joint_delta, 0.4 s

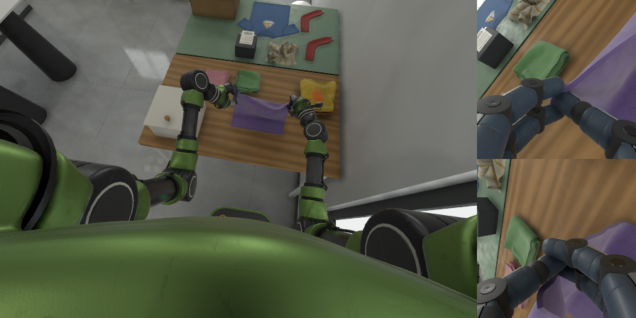R joints -1 -2 102 57 -27 115, 647 -147 173, 69 19 -70, -60 -38 -70, 0, tips 0 0 142, 12 -3 143, -12 5 147. L joints 0 12 101 38 -100 19, 646 110 209, 74 -35 -57, -66 -51 -55, 0, tips 0 6 145, 12 -2 147, -12 2 146. Torso joints 672. Base. Camera 89 8 871, 35 5 -93, 15 -99 0

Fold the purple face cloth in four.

R498545409556524433500t500524482i500483489m500474485 L496541402489536474501t500470480i500525485m500523485 B500500500
